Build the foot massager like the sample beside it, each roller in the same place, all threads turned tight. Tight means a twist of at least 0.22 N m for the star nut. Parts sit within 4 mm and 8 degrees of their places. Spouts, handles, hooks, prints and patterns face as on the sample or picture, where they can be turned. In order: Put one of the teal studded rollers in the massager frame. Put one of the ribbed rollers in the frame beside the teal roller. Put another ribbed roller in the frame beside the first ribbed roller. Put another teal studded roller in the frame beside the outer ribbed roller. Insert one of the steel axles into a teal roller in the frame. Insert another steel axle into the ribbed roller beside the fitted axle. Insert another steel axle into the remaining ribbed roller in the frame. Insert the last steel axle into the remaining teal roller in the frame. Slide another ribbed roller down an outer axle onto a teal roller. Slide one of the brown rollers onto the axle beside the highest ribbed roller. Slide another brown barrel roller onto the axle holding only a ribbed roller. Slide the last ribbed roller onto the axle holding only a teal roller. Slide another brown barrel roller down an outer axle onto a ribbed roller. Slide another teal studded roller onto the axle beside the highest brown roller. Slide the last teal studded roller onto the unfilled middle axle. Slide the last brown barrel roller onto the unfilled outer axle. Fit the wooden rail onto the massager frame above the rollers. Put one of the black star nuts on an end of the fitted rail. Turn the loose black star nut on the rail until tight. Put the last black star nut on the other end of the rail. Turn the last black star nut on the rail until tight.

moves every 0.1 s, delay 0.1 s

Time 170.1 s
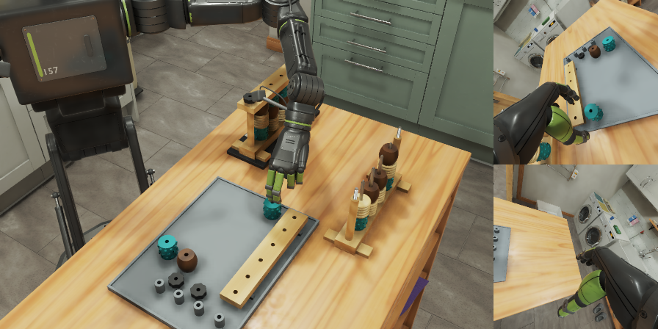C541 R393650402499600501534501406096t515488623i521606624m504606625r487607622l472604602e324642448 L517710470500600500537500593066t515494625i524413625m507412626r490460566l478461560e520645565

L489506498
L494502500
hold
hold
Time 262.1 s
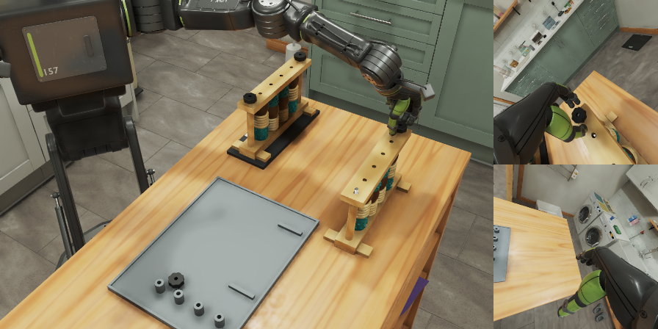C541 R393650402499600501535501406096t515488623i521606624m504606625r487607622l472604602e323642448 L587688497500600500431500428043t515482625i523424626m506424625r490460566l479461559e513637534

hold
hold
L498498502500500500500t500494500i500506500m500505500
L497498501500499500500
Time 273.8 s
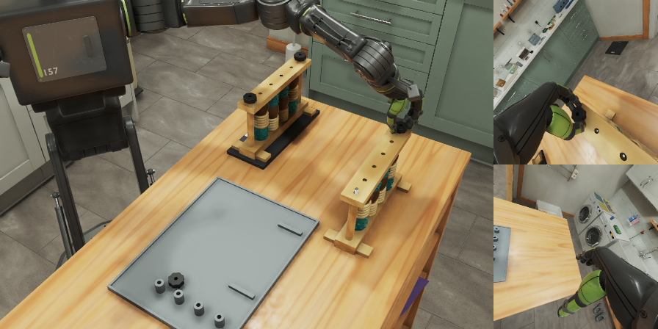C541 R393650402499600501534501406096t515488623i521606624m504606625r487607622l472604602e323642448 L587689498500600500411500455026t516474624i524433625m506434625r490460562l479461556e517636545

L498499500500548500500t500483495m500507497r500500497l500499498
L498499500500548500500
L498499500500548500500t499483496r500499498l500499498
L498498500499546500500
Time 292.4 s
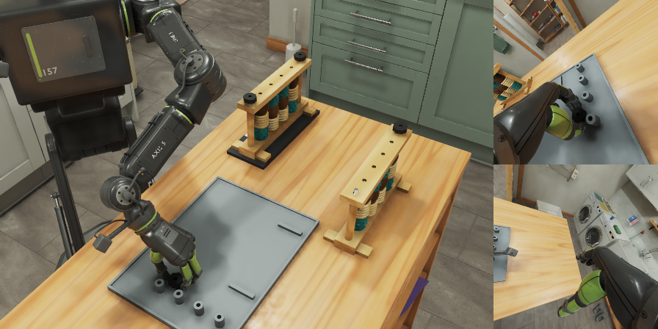C541 R392650402499600501534501406096t515488623i521606624m504606625r487607622l472604602e323642448 L462727420500600500407500537029t515476625i524433626m506433625r490460566l479461560e475650492

Lt501493498i500503499m500501499
L500498501t501486497i499507499m500503499r500500497l500500497
L500495501500501500500t501489498i499505499m500501499l501500497
L501490501i499505499m500504499r500500497
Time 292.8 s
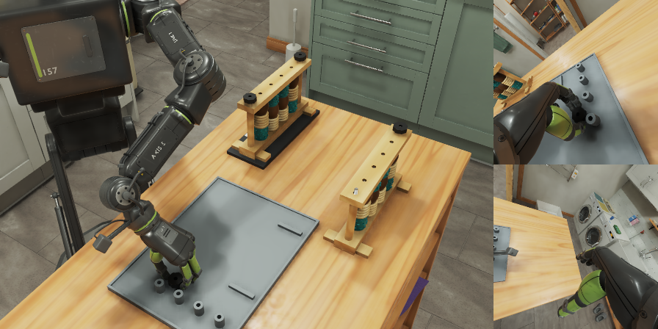C541 R392650402499600501534501406096t515488623i521606624m504606625r487607622l472604602e323642448 L461726420500600500407500536027t515475624i524433625m506433625r490460564l479461558e475651492

L503483502t501489498i499507498m500505498r500500497l501499497e502489500
L506477503t501488498e506486502
L514471505500499500500r500500497l500500498e512482507
L523467507500497500500r500500497l500500498
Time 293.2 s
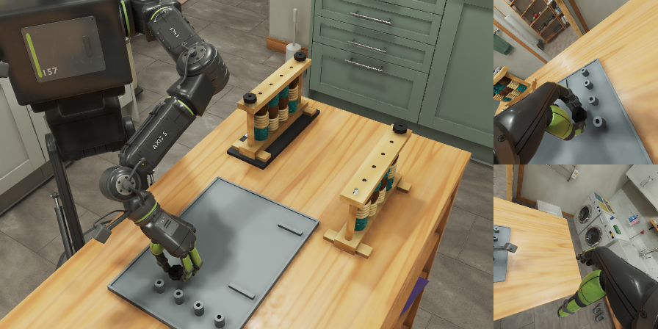C541 R392650402499600501535501406096t515488623i521606624m504606625r487607622l472604602e323642448 L464717421500600500407500537027t515475624i524433625m506434625r490460560l479460555e478644493

L530465510500495500500t501488497l500500498
L535464511500493501500
L538465512500491501500r500499498l500499498
L540466512500490500500e516483514
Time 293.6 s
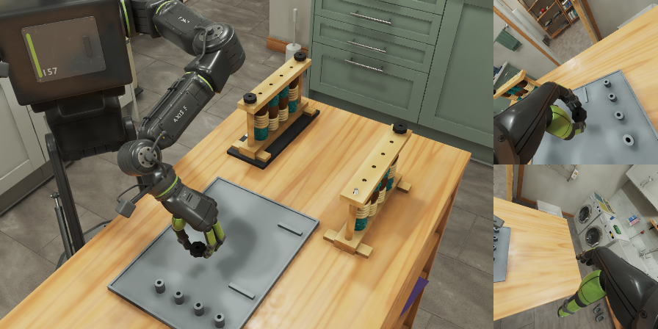C541 R392650402499600501534501406096t515488623i521606624m504606625r487607622l472604602e323642448 L476704425499600500404499529027t515475624i524433625m506434625r491460558l479460553e485638498

L541468512500489500500e513483513
L541470512501489500500r499498499l500499499
L542472513501490500500
L543472513500490499500
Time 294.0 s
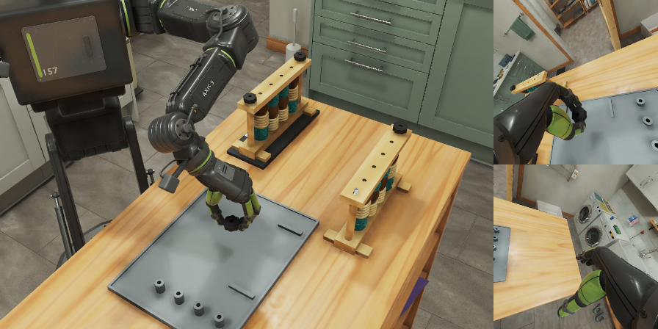C541 R392650402499600501534501406096t515488623i521606624m504606625r487607622l472604602e323642448 L494692430499600500401499514027t515475624i524433625m506434625r490459556l478459551e492631505

L545474514500489499500
L545477514500490500500
L546478514500490500500e507495509
L546480514500490500500e504494507
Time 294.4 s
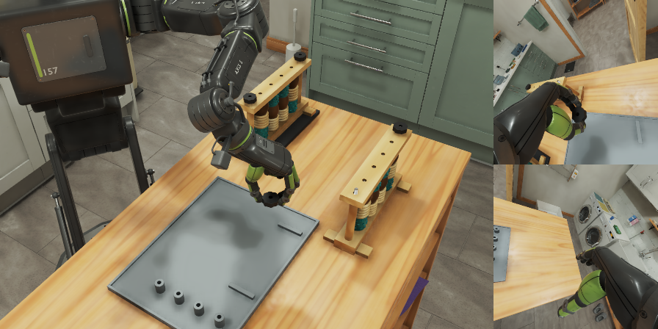C541 R392650402499600501534501406096t515488623i521606624m504606625r487607622l472604602e323642448 L513681435499600500400499499027t515475624i524433625m506434625r490458556l478458551e498628511

L546483514500490500500e503498505
L548486515500490499500e502501501
L549491515500490499500e500503498
L548495515500491499500
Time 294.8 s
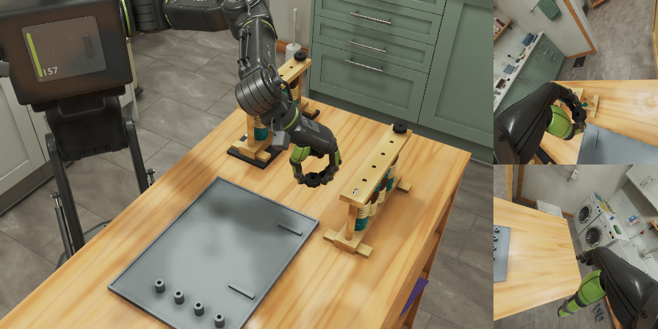C541 R393650403499600501535501406096t515488623i521606624m504606625r487607622l472604602e323642448 L536675442499600500402499482027t515475624i524433625m506434625r490458556l478458551e500627514

L543502513500494499500t501487497m500505498r500499500
L537508512500496499500t501486497i499508498m500506498
L526513509t501484496m500507498
L515515506t501486497m500506498
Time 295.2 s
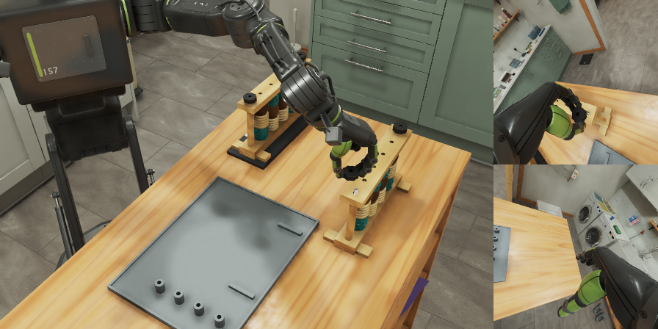C541 R393650402499600501534501406096t515488623i521606624m504606625r487607622l472604602e323642448 L553678447499600500403499475026t515475624i524433625m506434625r490457556l478458551e500631513

L506513503t501489497i499506498m500505498
L501509502500499500500
L498504501
Li499506499
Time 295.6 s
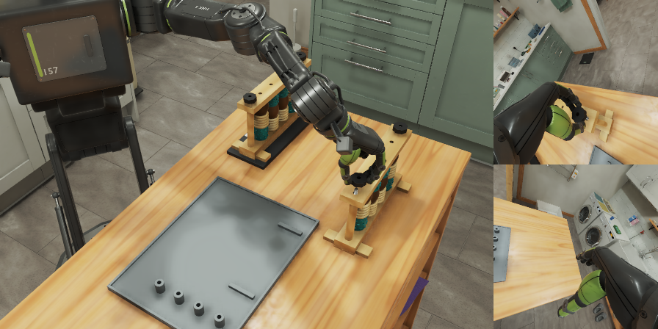C541 R393650403499600501534501406096t515488623i521606624m504606625r487607622l472604602e323642448 L555683447499600501403499474027t515475624i524433625m506434625r490457556l478458551e500634513

hold
hold
hold
hold
L497498502
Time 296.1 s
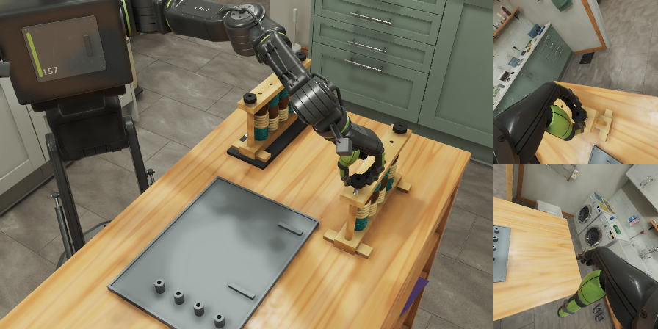C541 R393650403499600501534501406096t515488623i521606624m504606625r487607622l472604602e323642448 L555683447499600501403499474027t515475624i524433625m506434625r490457556l478458551e500634512

hold
hold
L498498502
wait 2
L499500502499500499500
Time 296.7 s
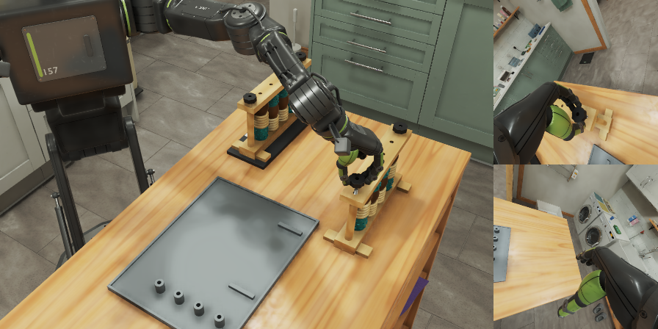C541 R393650402499600501534501406096t515488623i521606624m504606625r487607622l472604602e323642448 L554683447499600501403499475027t515475624i524433625m506434625r490457556l478458551e501634513

L499502502
L499504502499501499500
L499505501t502488498
L499506501
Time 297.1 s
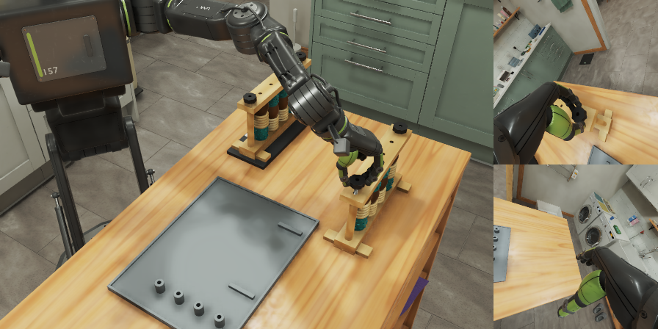C541 R393650403499600501534501406096t515488623i521606624m504606625r487607622l472604602e323642448 L554684447500600499403500475027t515475624i524433625m506434625r490457556l478458551e502634514

L498506501
L498505502
L498503502
hold
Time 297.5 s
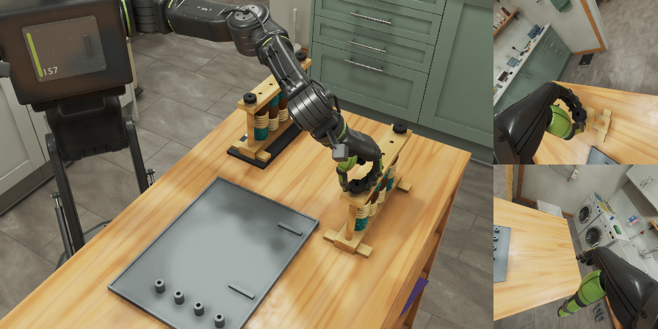C541 R393650402499600501534501406096t515488623i521606624m504606625r487607622l472604602e323642448 L554687447500600499403500475027t515475624i524433625m506434625r490457556l478458551e502635515

hold
L499499501500512500500t501486497i499508498m499506498
L499499501500526500500t501485496i499509498m499507498e517493525
L499499502500538500500t501484495i499510497m499508497
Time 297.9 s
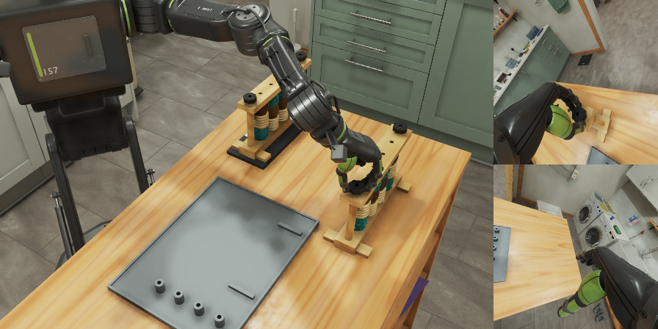C541 R393650402499600501535501406096t515488623i521606624m504606625r487607622l472604602e323642448 L554687447500600499402500481026t516474624i524433625m506433625r490457556l478458551e504635517

L499499502500546500500
L499499501500549500500t500485496
L499499501500549500500
L499499501499546499500e510508523
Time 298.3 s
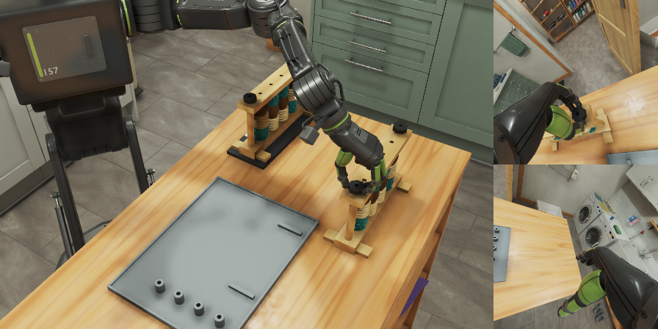C541 R393650403499600501534501406096t515488623i521606624m504606625r487607622l472604602e323642448 L554687447500600500410500543025t517474624i524433625m505434625r490457556l478458551e513634533

L498499501499543499500
L499499501500541500500
L499499501500539500500
L499499501499538500500
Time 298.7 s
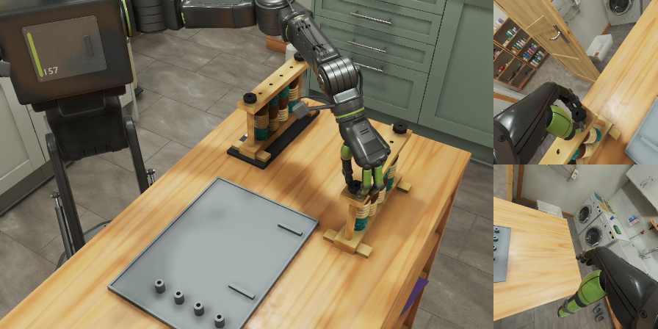C541 R393650403499600501534501406096t515488623i521606624m504606625r487607622l472604602e323642448 L554687447501600499453501588025t516474624i524433625m505434625r490457556l478458551e516638540

L499499501500535500500
L499499501500531499500t498485496m501507498
L498499501499520499500
hold
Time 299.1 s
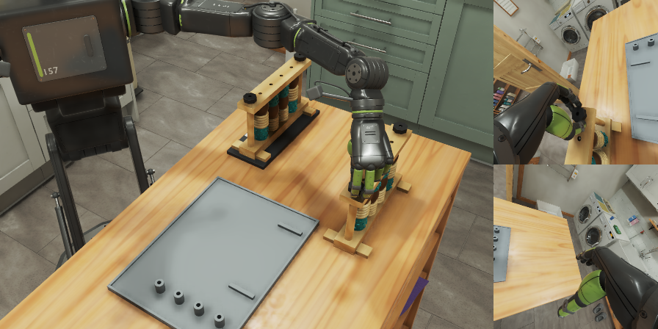C541 R393650402499600501534501406096t515488623i521606624m504606625r487607622l472604602e323642448 L555687447500600498506502600025t516474624i524434625m506434625r490457556l478458551e513643531

hold
hold
Lt499491498i499505499m500504499
L499499501501497500500t500499500i500501500m500501500
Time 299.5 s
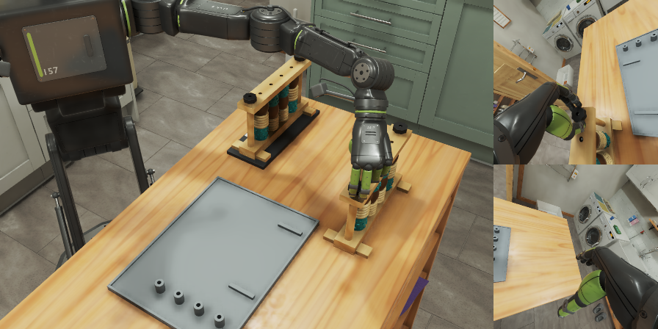C541 R393650403499600501534501406096t515488623i521606624m504606625r487607622l472604602e323642448 L555687447501600498509502600026t515474624i524434625m506434625r490457556l478458551e512643530

L499499501501487500500t500502500i500498500m500498500
L499499501500476500500t500504500i500496500m500496500e509492522
L499498502499468500500t500507500i500492500m500491500r500501502l500501501
L498498502499463500500i499493500l500501503
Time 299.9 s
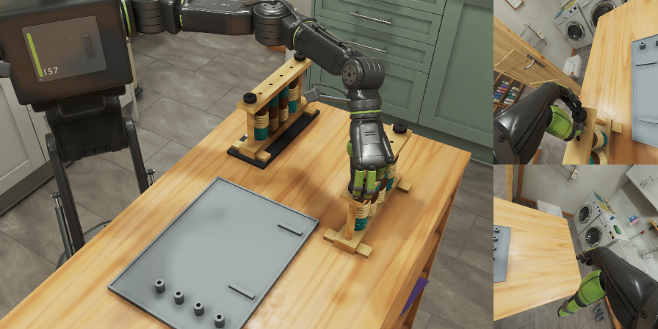C541 R393650402499600501534501406096t515488623i521606624m504606625r487607622l472604602e323642448 L555688447501600499485501599032t515478624i525430625m506430625r490457556l478458551e515642536

L497498501499461500500t500504500r500502506l501502506
L497498499500460501500t500501500r500501504
L498498500500459501500l500501502
L498498500500456500500r500500502l500500502
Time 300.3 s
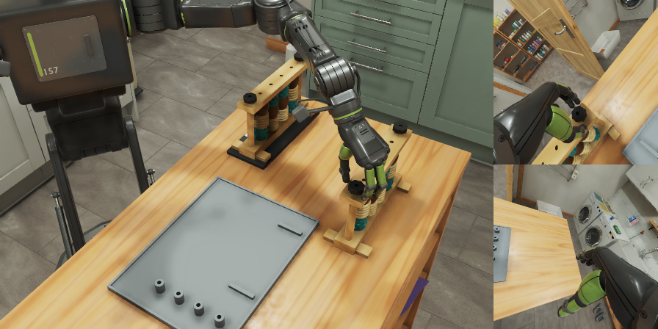C541 R393650403499600501534501406096t515488623i521606624m504606625r487607622l472604602e323642448 L555688447500600499434501575043t515482624i524424625m506424625r490459562l479461556e516637540

L499498501500451500500e485490468
L499498501499448500500r500500502
L499497501499447500500r500500502l500500502
L497498501500453501500r500500502
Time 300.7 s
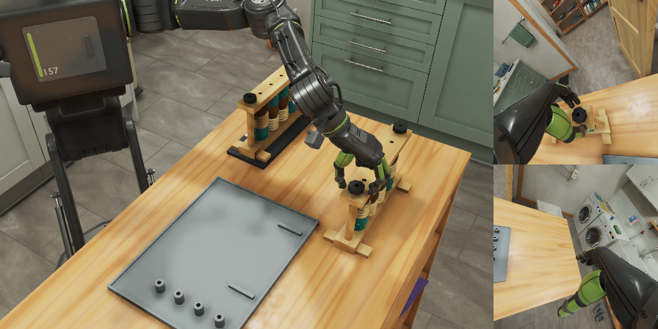C541 R393650403499600501534501406096t515488623i521606624m504606625r487607622l472604602e323642448 L555687447501600499401501513044t515482624i524424625m506424625r490459564l478461558e511633529

L497499501501462501500r500500502l501500501
L497500501501476501500
L497499502500490500500
hold
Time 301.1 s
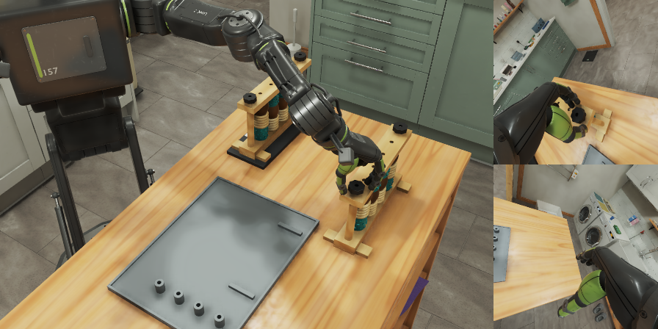C541 R393650402499600501535501406096t515488623i521606624m504606625r487607622l472604602e323642448 L554687447500600499406500467044t515482624i524424625m506424625r490459566l479461559e499636511

hold
L499499502
hold
Lt500495500i500505500m500505500
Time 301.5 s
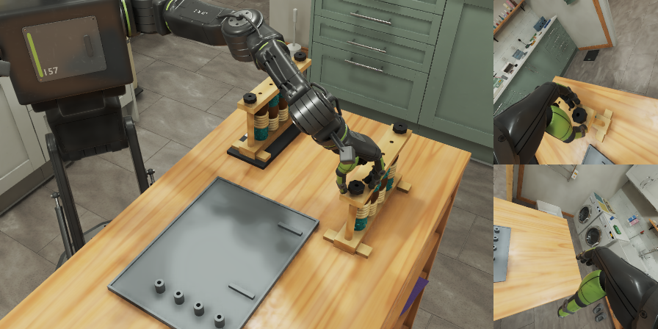C541 R393650403499600501534501406096t515488623i521606624m504606625r487607622l472604602e323642448 L554687447500600499406500466044t515482624i524424625m506424625r490459566l479461559e499637510

hold
L498499502500499500500t500495500i500505500m500505500
Lt500496500i500505500m500505500
Lt500496500i500505500m500505500
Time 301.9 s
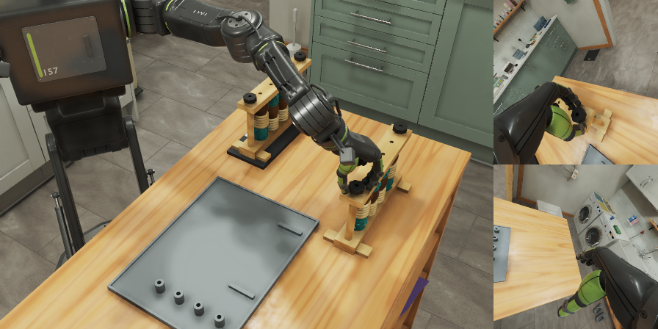C541 R393650403499600501534501406096t515488623i521606624m504606625r487607622l472604602e323642448 L554688447500600499406500466032t515477624i524430625m506430625r490459566l479461559e499637510

Lt500501500i500505500m500505500
L499498502500501500500i500505500m501505500
Lt500498500i500501500m500501500
L499499501500504500500t500490498i499503499m500503498r500500499l500500499
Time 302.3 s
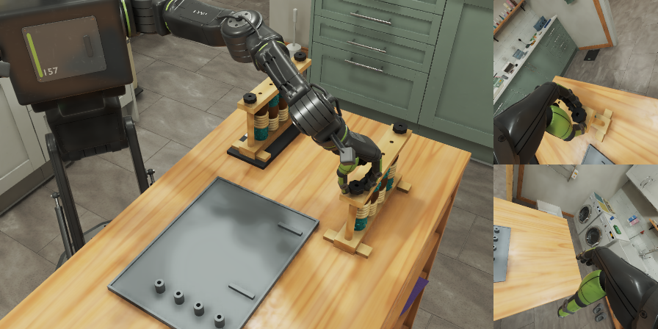C541 R393650402499600501534501406096t515488623i521606624m504606625r487607622l472604602e323642448 L555687447500600499406500466029t515478625i524434626m506435626r490459566l479461559e499637510

L498499501500516500500t501483496i499505498m500505497r500500497l500500497e513492517
L498498502500529499500t501482496i499507498m500507497
L499498502499541500500t501486497m500506498r500500497l501500497
L499499501499549500500t500489497i499506498m500505498r500500497l501499498
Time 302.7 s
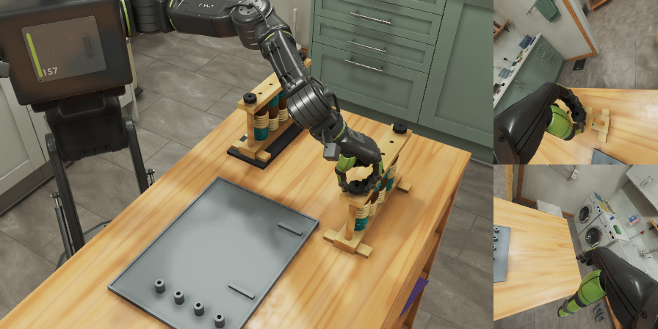C541 R392650402499600501534501406096t515488623i521606624m504606625r487607622l472604602e323642448 L554688447500600500400500496026t516475624i524434625m506434625r490459563l479461557e505633518

L499498501500552500500l501499498e521503541
L499498501500551499500t500487497i499507498m500506498r500500497l500500498
L498498500499546499500t500486497i499509498m500507498l500500498
L498498500499542500500t500485496m500508497r500499497l500500498
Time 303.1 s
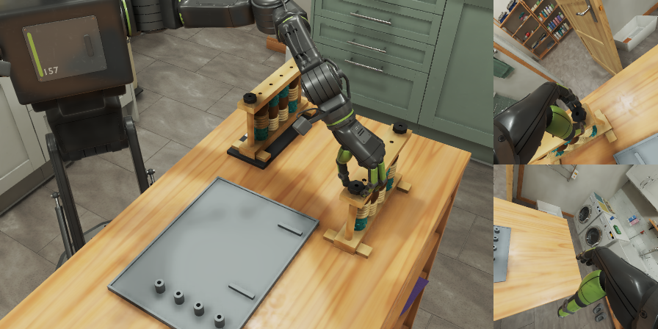C541 R393650403499600501534501406096t515488623i521606624m504606625r487607622l472604602e323642448 L554688447501600499423501564026t516475624i524433625m506434625r490459560l479460554e514634536

L498498500500540500500l500499498
L498499500500540499500t500490498i499506498m500505498r499499498
L498499501500539499500r499499498l500499499
L498498501500536500500t500489497i499506498l500499499
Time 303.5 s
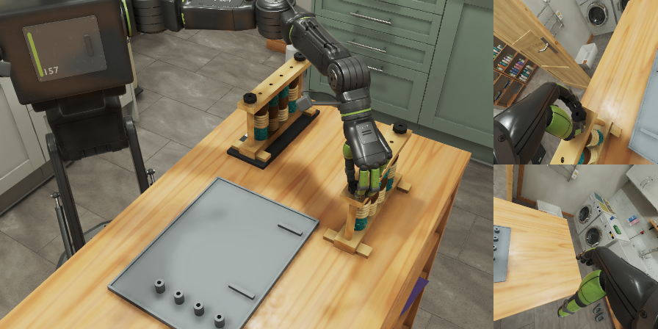C541 R393650403499600501534501406096t515488623i521606624m504606625r487607622l472604602e323642448 L554687447501600499478501598026t516475624i524434625m506435625r490458557l479459552e515641538

L498498501500532500500t500489498r500499499
L497498501499521499500
hold
hold
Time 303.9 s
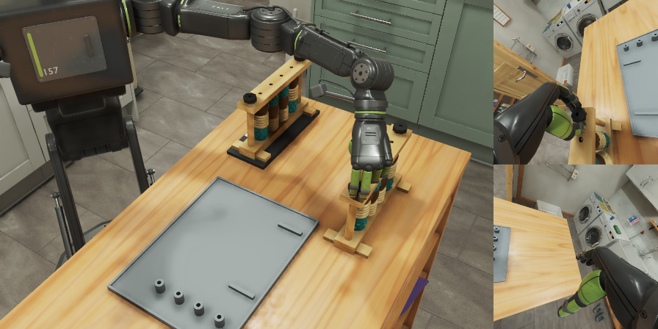C541 R393650402499600501535501406096t515488623i521606624m504606625r487607622l472604602e323642448 L554688447501600498509502600026t516475624i523434625m506435625r490458556l478458551e513643531

Lr500499500
Lt500491498i500505499m500504499
Lt500497500i500502500m500501500r500500499
L498498501500498500500t500501500i500499500m500499500r500501500
L498498501500488500500t500503500i500497500m500497500e505495509
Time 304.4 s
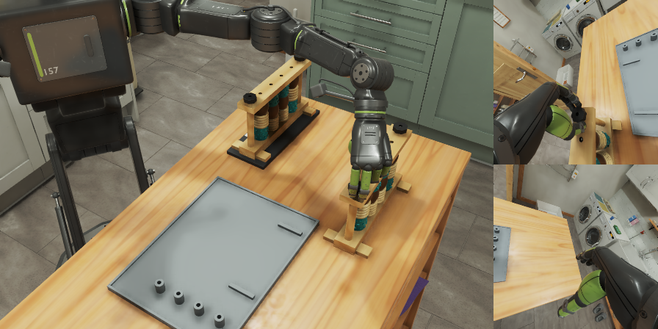C541 R393650403499600501535501406096t515488623i521606624m504606625r487607622l472604602e323642448 L554687447501600498509502600027t515476625i524434625m506434625r490457556l478458551e513643531

L498499501500477500500t500504500i500495500m500495500
L498499502500468500500t500506500i500493500m500491500r500501502l500501501
L499498502499464500500t500504500i500494500r500501506l501502505
L499498501499461500500r500500505l500501504
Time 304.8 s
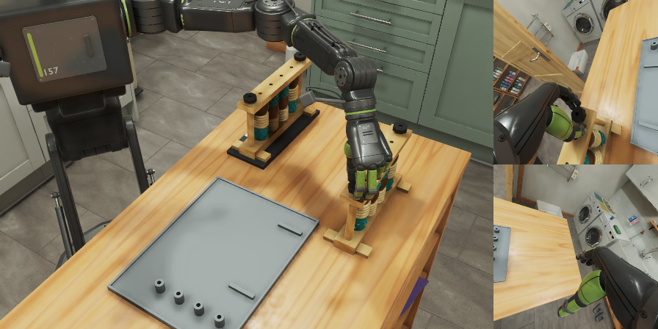C541 R393650403499600501534501406096t515488623i521606624m504606625r487607622l472604602e323642448 L554688447501600499473501596040t515482625i524427625m506427625r490459557l478459552e515640538

L498499500500460501500i500498500r500501503l500501503e497486495
L498498500500460501500r500500502l501502503
L499498500499456500500r500500502
L499499501499451500500r500500502l501501502e486490469
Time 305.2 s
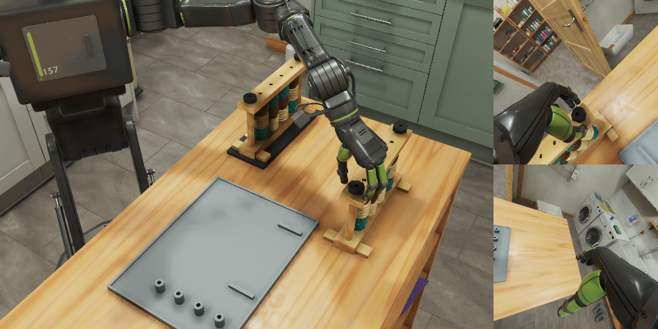C541 R393650402499600501534501406096t515488623i521606624m504606625r487607622l472604602e323642448 L554688447500600499425501566043t515483625i524425625m506424625r490459562l479461557e515635539

L499498501500448501500r500500502l500500501
L499496501500447501500t500499500r500500502
L498498501500453500500l500499501
L497499501500461500500r500500502
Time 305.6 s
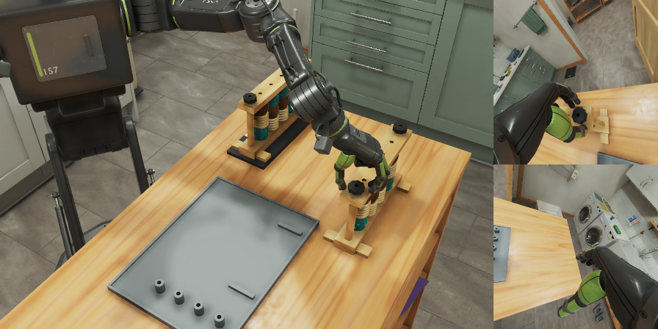C541 R393650402499600501534501406096t515488623i521606624m504606625r487607622l472604602e323642448 L555687447500600499400500497043t515482625i524424625m506424625r490459565l479462558e508632524

L497500502500474501500r500501501l500499501
hold
hold
L499498503500500500500
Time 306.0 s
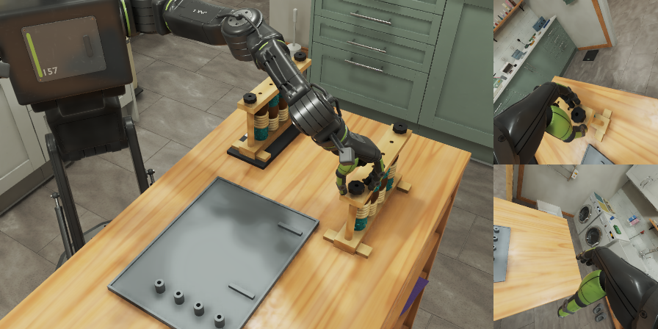C541 R392650402499600501535501406096t515488623i521606624m504606625r487607622l472604602e323642448 L554688447500600499406499467043t515482625i524424625m506424625r490460566l479461559e499636511

hold
Lt500498500i500501500m500501500
Lt500495500i500504500m500505500
L498499501500499500500t500495500
